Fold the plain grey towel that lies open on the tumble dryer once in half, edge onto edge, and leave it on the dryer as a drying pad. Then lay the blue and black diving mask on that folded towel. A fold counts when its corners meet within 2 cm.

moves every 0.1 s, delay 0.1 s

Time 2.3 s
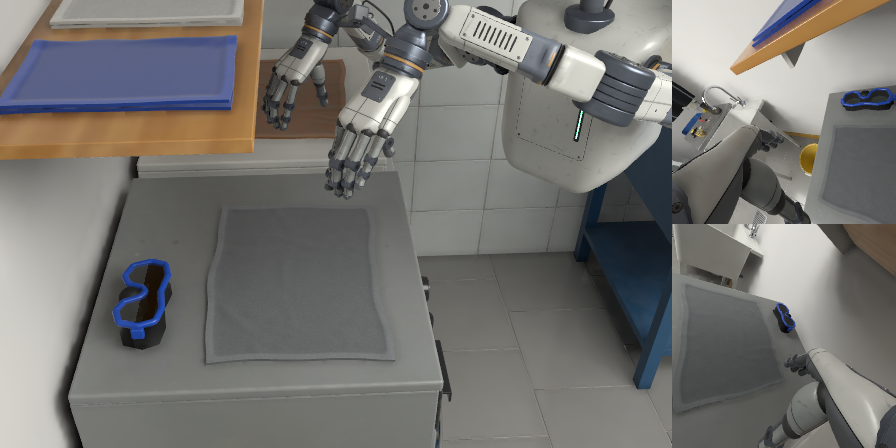C537 R482673572501600500433501426096t515488623i521606624m504606625r487607622l472604602e529670626 L506640473500600501567499574096t515512623i521394624m504394625r487393622l472396602e587611473

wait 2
L500501500
R500501500e504498500 Le500497497
Re507496500 Le501494496
Re508494500 Le501493495
Re509494500 Le501493495
Re510492500 Le501492495
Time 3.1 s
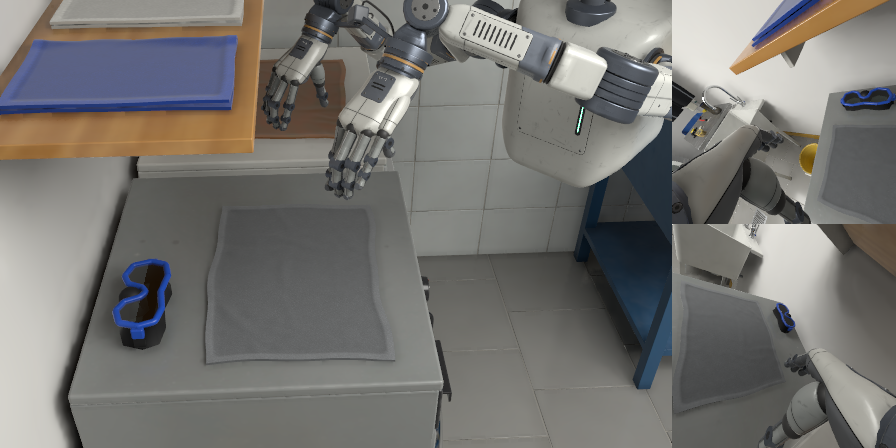C537 R482673572501600500433501426096t515488623i521606624m504606625r487607622l472604602e532667626 L506640473500600501567499574096t515512623i521394624m504394625r487393622l472396602e587608471

Re511491500 L500501500e501491495
Re511490500 Le501490495
Re511489500 Le501490495
Re511489499 Le501490495
R499500499e511488499 Le500490496
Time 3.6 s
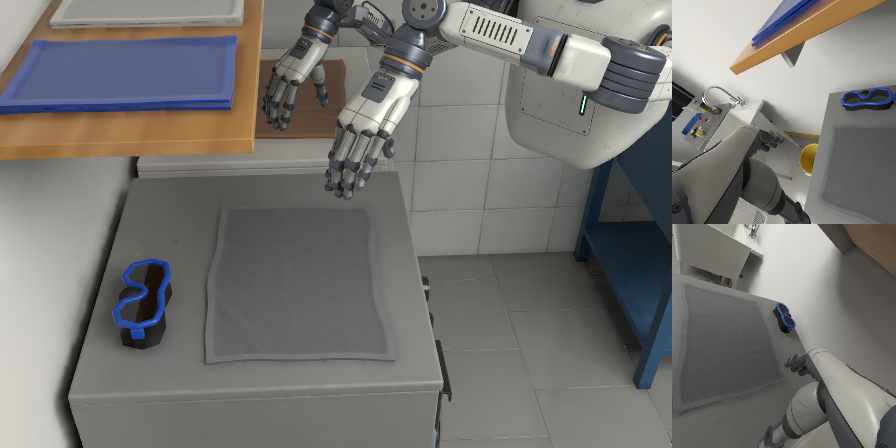C537 R482673572501600500433501426096t515488623i521606624m504606625r487607622l472604602e538662626 L506640473500600501567499574096t515512623i521394624m504394625r487393622l472396602e587602469

Re511487499 Le500490496
R500500500e512487499 Le500489496
Re512486499 L500500500e500489497
Re510486499 Le500490497
Re508488499 Le500491498
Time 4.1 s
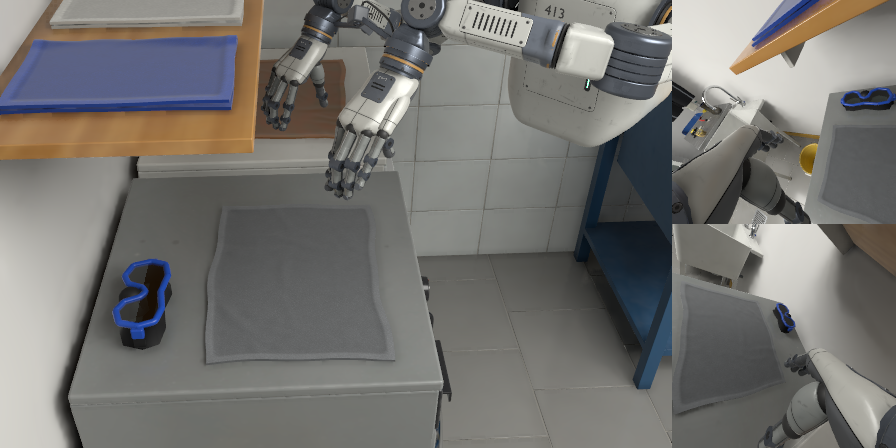C537 R482673572501600500433501426096t515488623i521606624m504606625r487607622l472604602e544654626 L506640473500600501567499574096t515512623i521394624m504394625r487393622l472396602e588597467

R500500500e507491499 Le500493498
R500499500e505492499 Le500494499
Re504494499 L500499500e500495499
Le501496499
hold
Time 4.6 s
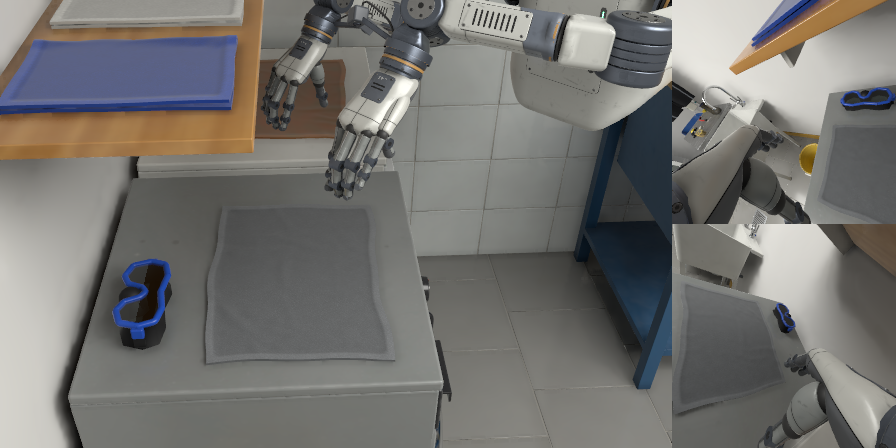C537 R482673572501600500433501426096t515488623i521606624m504606625r487607622l472604602e547650625 L506640473500600501567499574096t515512623i521394624m504394625r487393622l472396602e588593466

hold
R505511497500504500500t500502501i500498501m500498500r500498500l500498501 L501513498500506500500t500498501i500502501m500502500r500502500l500502501
R510523494499509501500t500512501i500488501m500488500r500488500l500491505 L502527496499512501500t500489501i500512501m500512500r500512500l500509505
R514530491499512501500t500511501 L503538494499515501500r500512500
R515532491499513501500t500513500i500488500m500488500r500489500 L503542494500517501500t500487500i500512500m500512500r500512500
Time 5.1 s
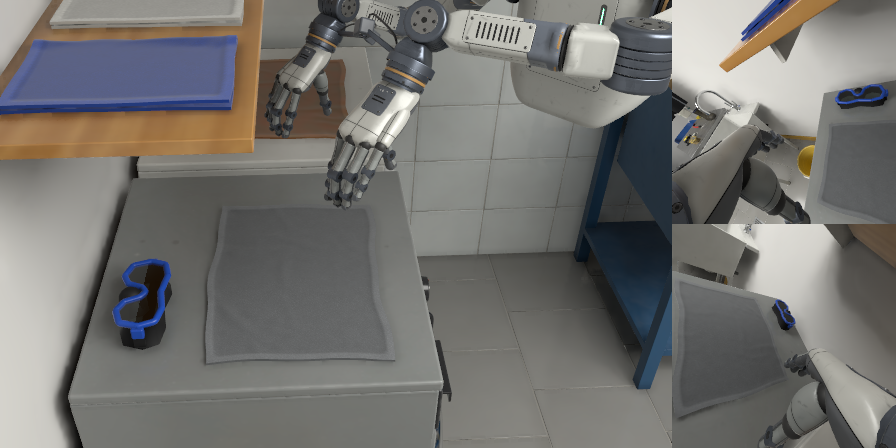C537 R485680570500600500426500433089t515495624i521598626m504600625r487600622l472600605e554654623 L507648472499600500575501566090t515506624i521402626m504400625r487400622l472400605e591599462

R516532491499513502500t500511500i500489500m500488500r500488500l501489503 L504546494500518501500t500488500i500511500m500512500r500512500l501511503
R517530490499513502500t500513500i500488500m500488500r500488500l501489502 L504547493499518501500t500487500i500512500m500512500r500512500l501511502
R517527489500513501500t500507500i500489500m500488500r500488500l500489501 L504547493499517501500t500493500i500511500m500512500r500511500l500511501
R517525489500513501500t500505500i500496500m500495500r500495500l500498499e528509483 L504549493499516501500t500495500i500504500m500505500r500505500l500502499
R518522489499512501500t500499500m500499500r500496500l499498499e524502491 L504551492499515502500t500499500m500500499r500504500l499502499
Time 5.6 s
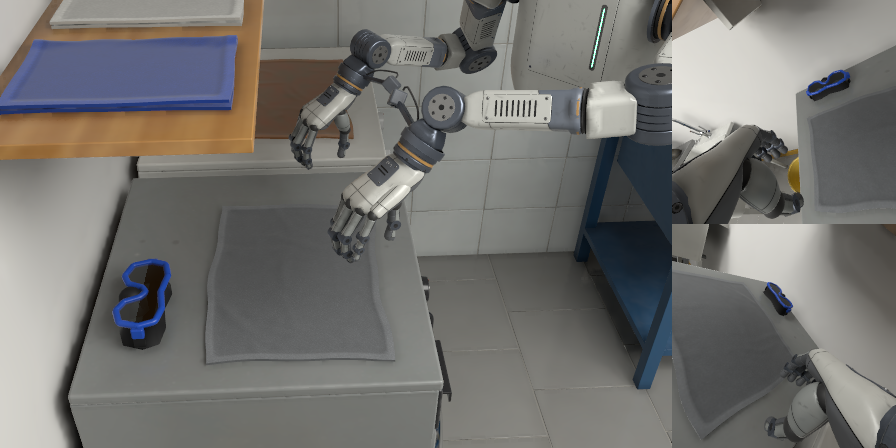C537 R494696564498600499412497453056t515511624i521581625m504582625r488582622l473583609e572662613 L509674468498600500593502538056t515490624i521419625m504418625r488418622l473417609e597613458

R518519490499511501500t500509500i500496500m500499500l500499500e520499495 L503550492500514502500t500490500i500504500m500501500l500501500
R518516491500511501500t500503500i500498500m500498500e518499493 L504550493500514501500t500497500i500502500m500502500
R517513491500510501500t500509499i500495499m500496499e517500491 L503546494499513501500t500491499i500505499m500504500
R514510492500508501500t500499500i500501500m500499500e515501491 L503539494499511501500t500502500i500499500m500501500
R510508494500506500500e511501493 L502529495499508501500
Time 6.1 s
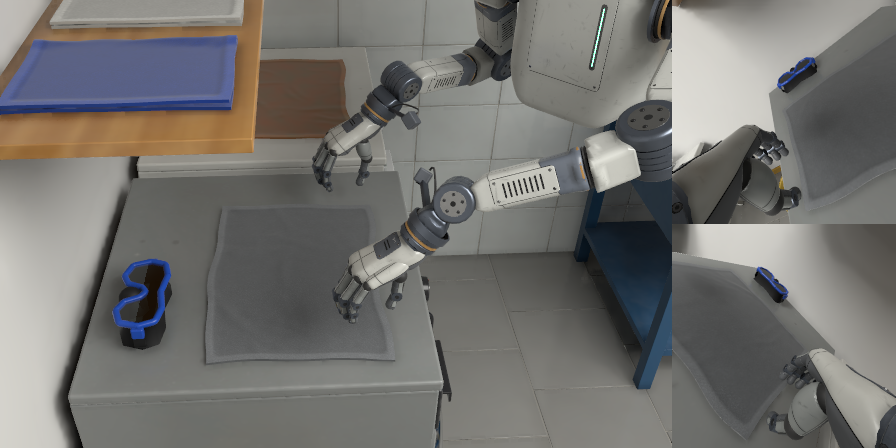C537 R504706559495600499404495472046t515517624i521577625m504579625r488580622l472582609e582662609 L511701464496600500599504512045t515482624i521423625m504421625r488420622l472418609e598626462

R506504497500504500500e506500496 L501515497499505501500
Re502500499 L500504499
hold
hold
R506508500e502496505 L505508500
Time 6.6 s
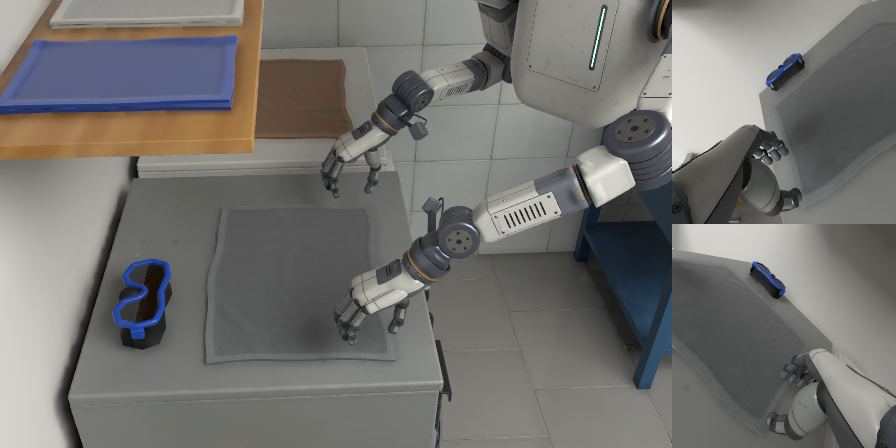C537 R506707558495600499403495477050t515515624i521579626m504579625r488580622l472582609e584662608 L511707463495600499600505506050t515485624i521421626m504421625r488420622l472418609e597628463

R511515501e504493509 L510515499
R511515501e503495508 L510515499
R508513500e501497506 L507512499
R504511500e499498504 L504511500
R501510500e497498504 L502510499500501500500
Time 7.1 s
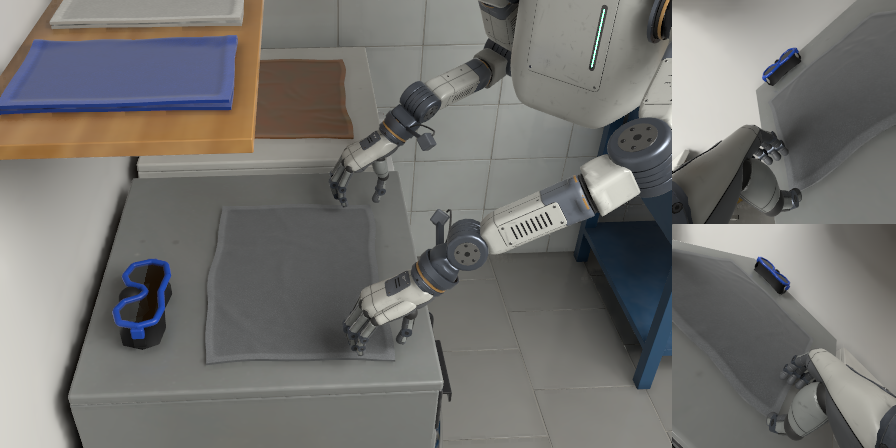C537 R511714558495600499403495477050t515515624i521579626m504579625r488580622l472582609e585659612 L516714463495600499600505506050t515485624i521421626m504421625r488420622l472418609e599632464

R501509500e495499504 L500509500
R500509500e495500504 L500509500
Re497500503 L500506500
hold
hold
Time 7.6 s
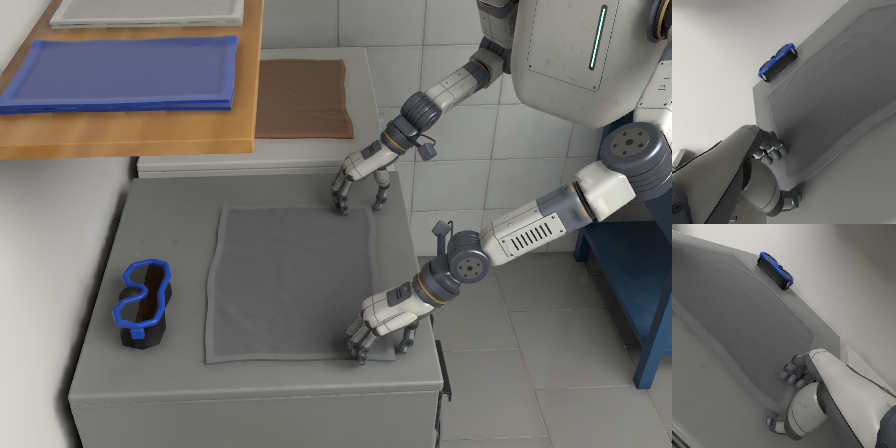C537 R511718558495600499403495477050t515515624i521579626m504579625r488580622l472582609e583659613 L516718463495600500600505505050t515486624i521421626m504421625r488420622l472418609e598634465

hold
R500503500e498500502 L500503500
R500505500e496500503 L500505500
Re497500502 Lt499500500
hold
hold
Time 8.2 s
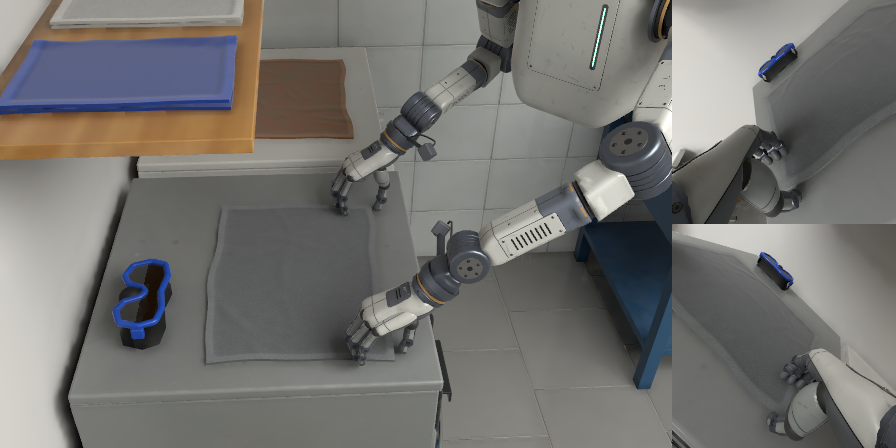C537 R511718558495600499403495477050t515515624i521579626m504579625r488580622l472582609e581659614 L515718463495600500600505505051t515486624i521421626m504421625r488420622l472418609e597634466

Rt500504500i500498500m500499500r500494500l500494500 Lt500495500i500505500m500505500r500505500l500505500
Rt501516498i500492499m500496499 Lt500489500m500510500
Rt502529493i500485497m500492498 Li500505500m500505500r500505500l500505500
Rt505544485i499477494m500487497r500497500l500497500 Lt500495500i500506500m500505500r500505500l500505500
Rt504536484i499478494m500486497r500495500l500495500 Lt500495500i500506500m500503500r500505500l500505500
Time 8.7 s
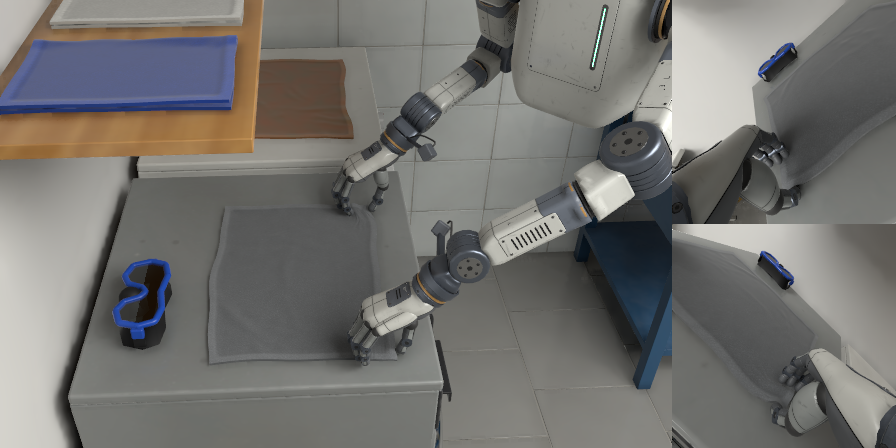C537 R511719558495600499403495477013t517541619i521565623m504572623r488574622l472576609e582659614 L516718463495600500600505505040t515482625i521426626m504428625r488426622l472424609e597634466

Rt502521491m500488498r500493500l500493500 Lt500495500
Rt501509497i500487497m500493499r500492500l500492500
Rt500503500i500490498m500496500r500493500l500493500 Lt500495500
Rt499496503i500493499m500497501r500494500l500494500 Lt501491499i500506499m500502500r500507500l500507500
R500502500t499496503i500494499r500495500l500495500 Lt502476493i500514496m500506498
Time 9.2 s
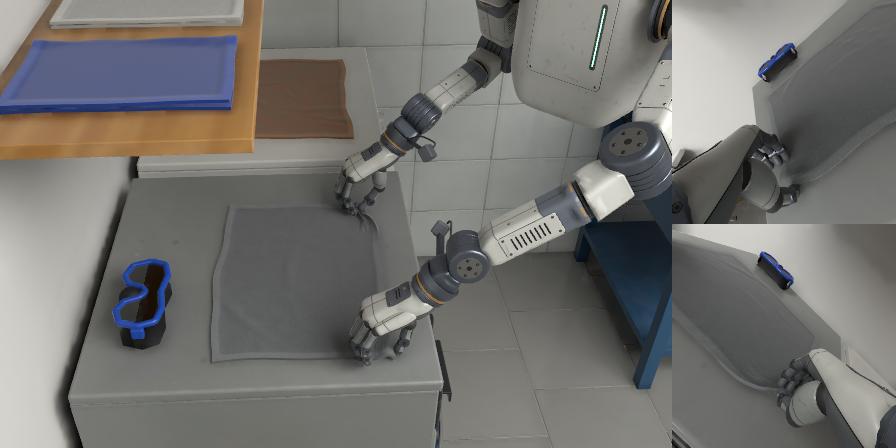C537 R511719558494600499403494477002t518547618i520563624m504564623r488563622l472565609e582659614 L515718463495600500600505505033t515479625i521431626m504431625r488431622l472429609e597634466

Ri500494499 Lt504462485i499521493m500511496r500507500l500507500
Rt499498502m500498500r500497500l500497500 Lt505461482i499522492m500512496r500504500l500504500
Rt499496502i500498500 Lt503477489i499515495m500509498r500504500l500504500
Rt499495502i500499500r500498500l500498500 Lt502483493i499514496r500504500l500504500
Rt499494502i500500501m500499501 Lt501487495i499513496m500504500r500505500l500505500
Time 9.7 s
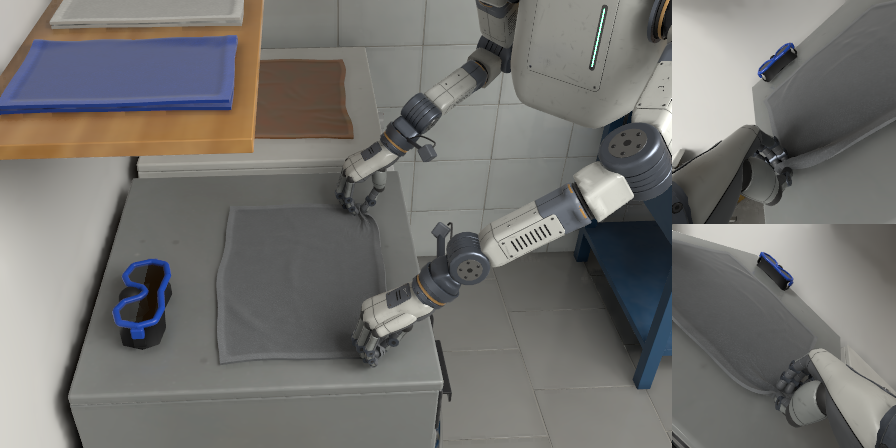C537 R511719558494600499403494477006t517541622i520560624m504562624r488559622l472561609e582659614 L516718463494600500600506505000t516457619i520442623m504442623r488440622l472438609e598634466

Rt499498501i500499500m500499500r500499500 Lt502485494i500514496m500505499r500505500l500505500
Rt500510497i500493498m500496499 Lt502482492i500516495m500507499r500504500
Rt502522490i500486495m501492497r500499500l500499500 Lt502483492r500503500l501503500
Rt502523489i500486495 Lt501484494i499515495r500503500l501503500
Rt503525487i499484494m501491497r500498500l500498500 Lt502481492i499517494m501506498r500503500
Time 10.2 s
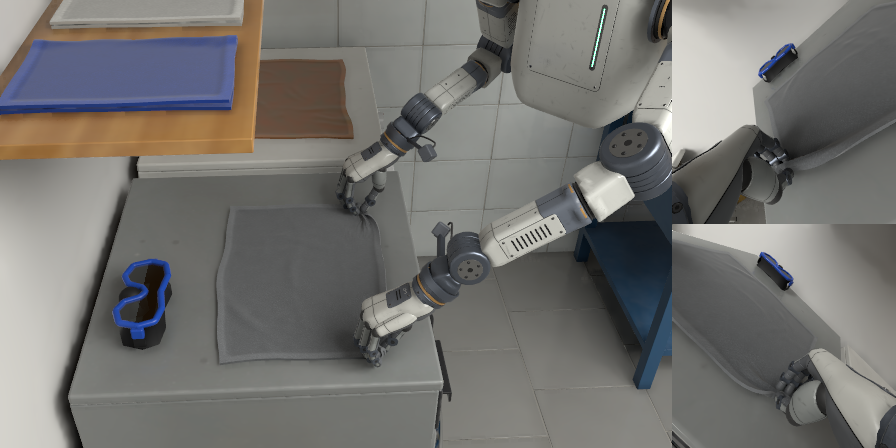C537 R511719558494600499403494477001t517543621i521558624m505560624r488557622l472559609e582659614 L515718463494600500600506505000t517458621i521443625m504444624r488446622l473444609e598634466

Rt504529483i499481492m500490496 Lt503471484i498522490m501509496l500502500
Rt504530482i499480491m500489496r500498500l501498500 Lt504469482i498524489m501510495r500502500l500502500
Rt504530482i499479491m500488496r500498500l501498500 Lm501510496r500502500l500502500
Rt503530482r500498500 Lt503469482i496525489m501509496l500502500
Ri493480491m500489495r500498500l500498500 Lm501509496
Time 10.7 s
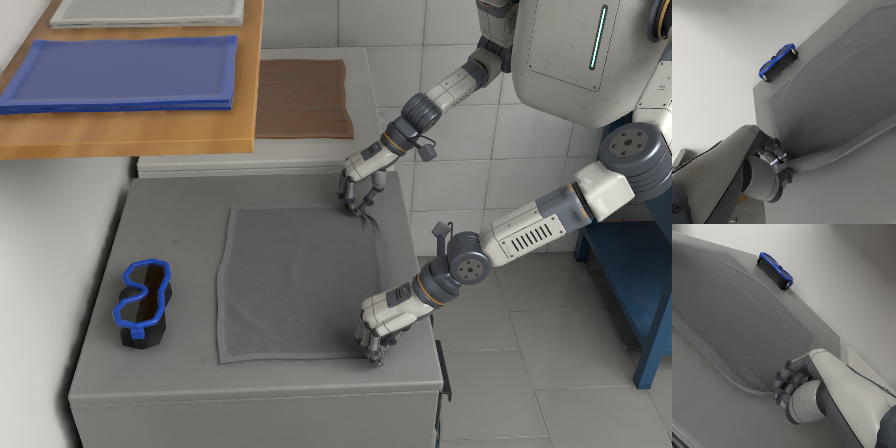C537 R511718558494600499403494477000t517547620i523558625m504558624r488555622l473557609e582659614 L515718463494600500600506505000t518457621i522443625m505447624r488449622l473447609e598634466

Rt504529482i497477490m501488495r500498500l500498500 Lt503468481i497526488m500510495r500501500l500502500
Lt503467481i497527488r500502500
R500503501500501499500t505528483l500499500 Lm500510495
R500500502t503517490i500483493m501493496r500503500l499503500e496498504 Lt504466480l500501500
R500496502t501498501i502494498m500500499r500507500l500507500e493497508 Li497527487m501510496r500502500l500502500
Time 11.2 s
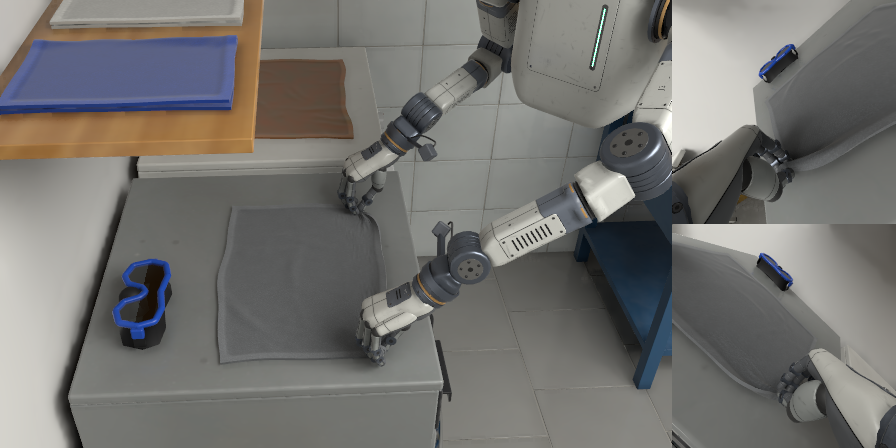C537 R511718558495600498403494478000t516549620i519559626m504558625r488553622l472555609e581659614 L515718463494600500600506505000t518458622i522443626m503448624r488451622l472449609e598634466

R499492501t499472505i502514500m500515500r500521500l500520500e492497508 Lt504465479
R499488499t499463504i501522499m500523500r500524500l499520501e493497508 Li497528487
R500486499t499465503i500524500l500514501e495497506 Lm502509495
R500488499t500484500i500511500m500510500l501510499 Lt504464479
R500493499t500497500i500502500l501506499 Li497529486m502509495
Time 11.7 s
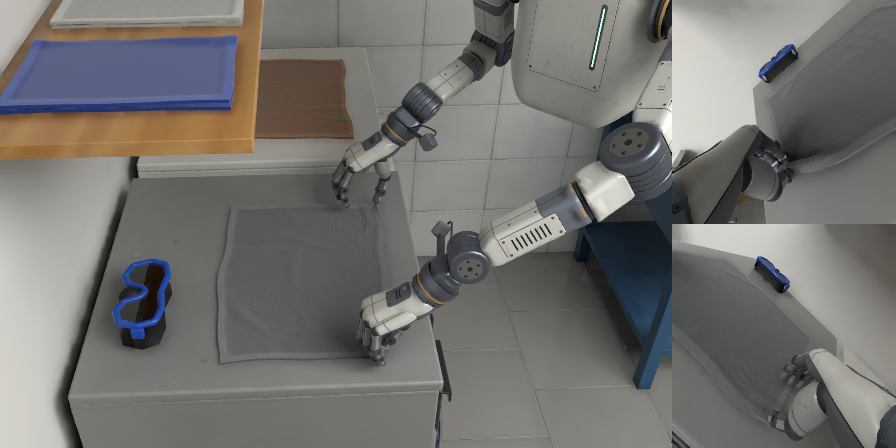C537 R511712558495600498403495478054t515512624i521581625m504580625r488579622l472577610e579657618 L515718463494600500600506505000t517458622i521444627m504450624r488453622l472451609e598634466

R499498500
R499500500i500499500 Lm500510495
Lt503463478
Lm500511494
Li496530486
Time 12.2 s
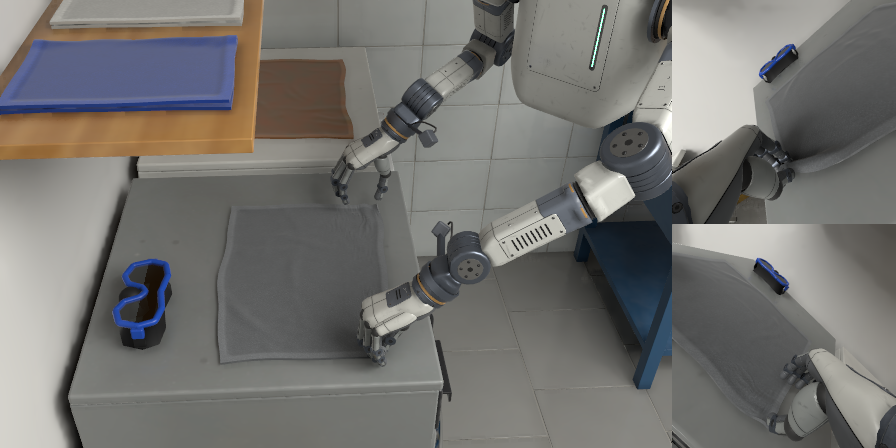C537 R511711558495600499403495478051t515514624i521580625m504580625r488580622l472582609e578657618 L515718463494600500600506505000t518458623i522443627m503451624r488453622l472451609e598634466

hold
R499501499 Lt504462477
Li496531485
R499500499 Lm503509495
hold
Lt504461476
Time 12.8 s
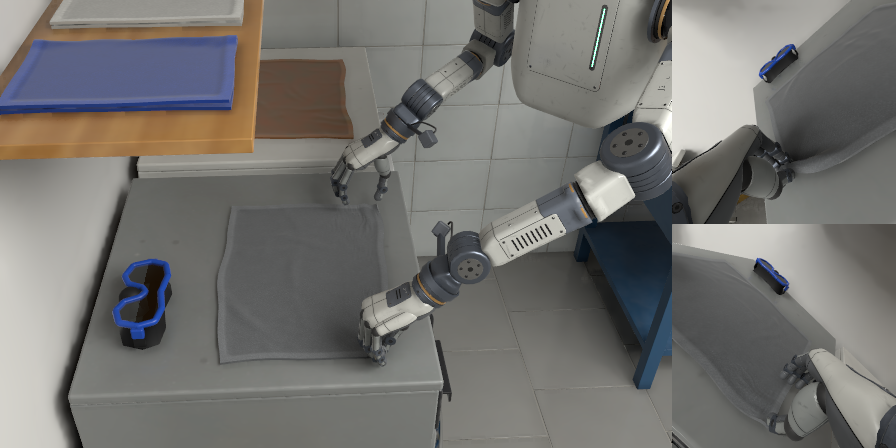C537 R511711558495600499403495478051t515514624i521580625m504580625r488580622l472582609e578657618 L515718463494600500600506505000t518459623i522444627m503452624r488453622l472451609e598634466

hold
R502504500500501501500e502498501
R507510501500502502500e505496503
R509513502500502502500e507497502
R506512501e506499500
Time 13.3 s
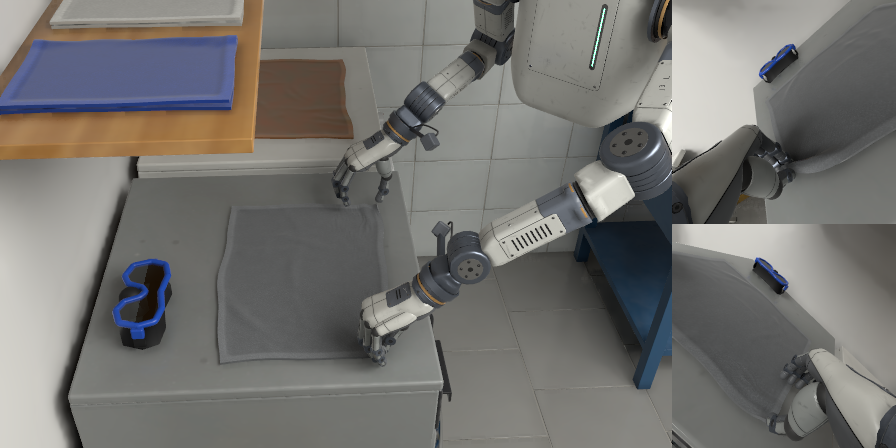C537 R513714558493600499402493479051t515514624i521580625m504580625r488580622l472582609e580656618 L515718463494600500600506505000t518459623i522444627m504452624r488453622l472451609e598634466

R503511500e502500499
R501511500e498500500
R500509500e496501501
Rt500505500i500496500m500496500r500496500l500496500e497501501
R499506500500501500500t501511499i500495500m500498500
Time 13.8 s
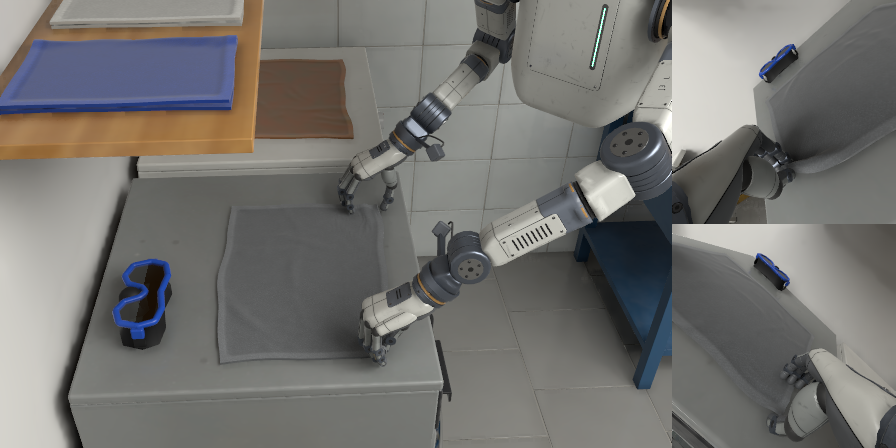C537 R514718558492600498402492480051t514514624i521580625m504580625r488580622l472582609e579656619 L515718463494600500600506505000t518459623i522444627m504452624r488453622l472451609e598634466

Rt503526495i500487498m500494499r500495500l500495500
Rt505542488i500480496m501490498r500496500l500496500
Rt504535489m501489498r500495500l500495500
Rt501513496i500490498m500491499r500493500l500493500
Rt499496503i500496500m500495500r500492500l500492500
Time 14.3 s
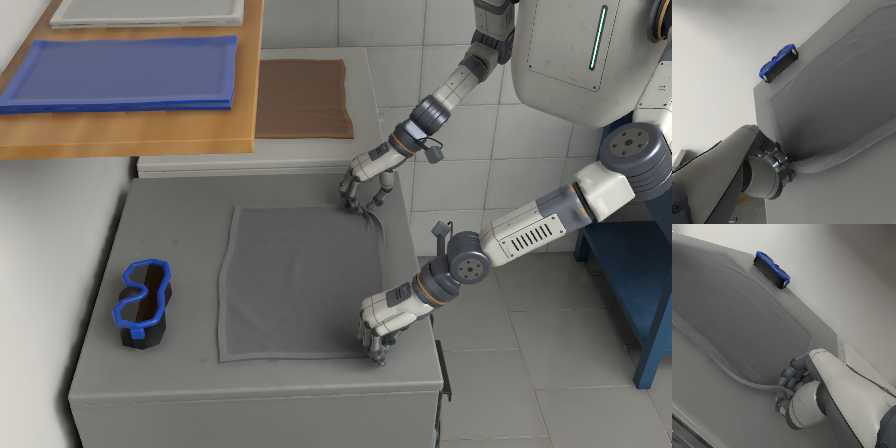C537 R514719558492600498402492481005t517546617i521564623m505568623r488572622l472574609e579657618 L515718463494600500600506505000t518459623i522444627m504452624r488453622l472451609e598634466

Rt498489505i500499501m500498501r500492500l500492500
Rt498488505i500501501m500499501
Rt499491504i500501501r500496500l500496500
Rt500493502i500503501m500501501r500500499l500501500
Rt500490502i500506501m500503501r500505500l500505500
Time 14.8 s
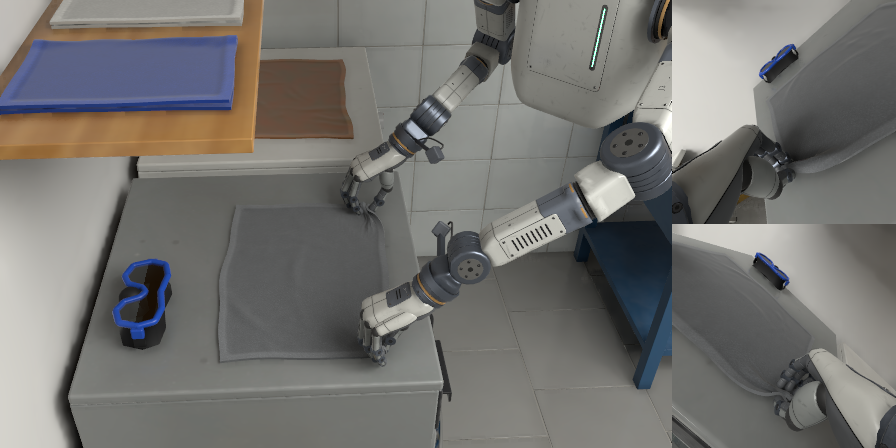C537 R514719558491600498402491481014t516536622i521563624m504566624r488563622l472565609e580657618 L515718463494600500600506505000t518459623i522444627m504452624r488453622l472451609e598634466

Rt499487502i500507501m500505501r500509500l500509500
R501503501t499487502i500507501
Rt499487502i500505501m500504501
Rt499486502i500504500
Rt499486502i500503500m499502500
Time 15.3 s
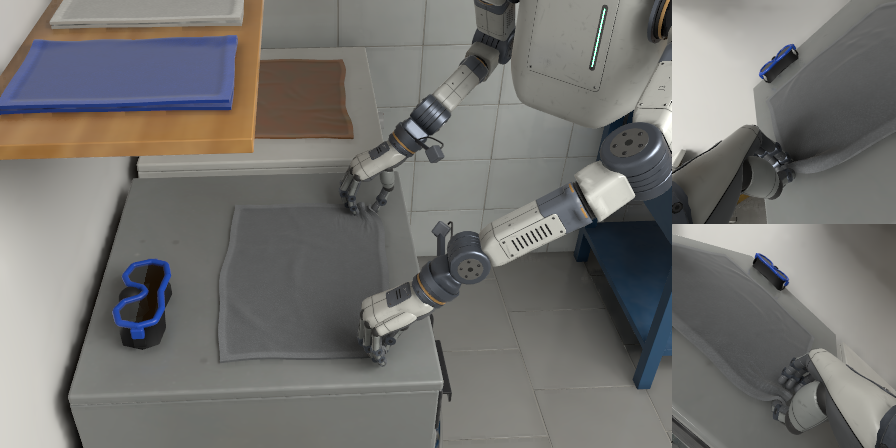C537 R513718558492600498402491481028t515529623i521571626m504572626r488572622l472573609e580656618 L515718463494600500600506505000t518459623i522444627m504452624r488453622l472451609e598634466

Rt499494502i500497500m499496500r500496500l501496500
Rt500508499i500492499m500496499r500494500l501494500
Rt502524493i499484497m501492498
Rt504537484i499479493m501490496r500496500l500496500
Rt503527488i499486495m500492497r500497500l500497500
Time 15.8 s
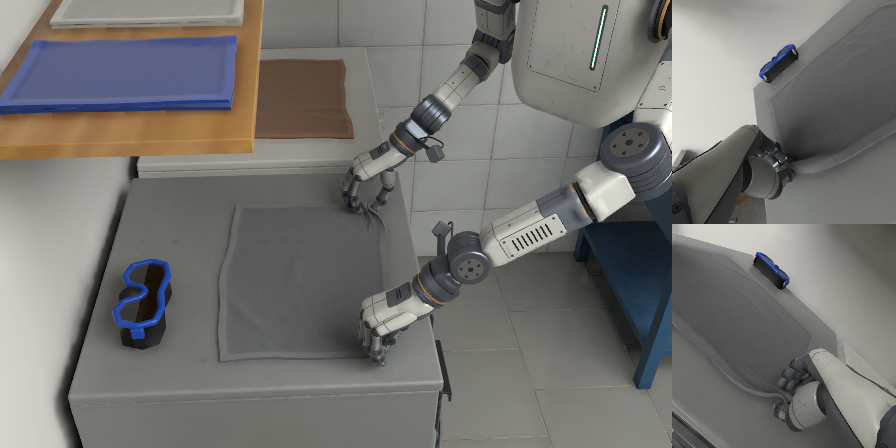C537 R514719558492600498402492481005t517543619i520562624m504565624r488566622l473568609e580656618 L515718463494600500600506505000t518459623i522444627m504452624r488453622l472451609e598634466

Rt501511496i500491497m500495499r500496500l500496500
Rt500503500i500494499m500498501
Rt500498502i500496500m500499501r500497500l500497500
Rt500505499i500492498m500496500r500497500l500498500
Rt500506498l500497500
Rt502517492i500487496m500493498r500498500
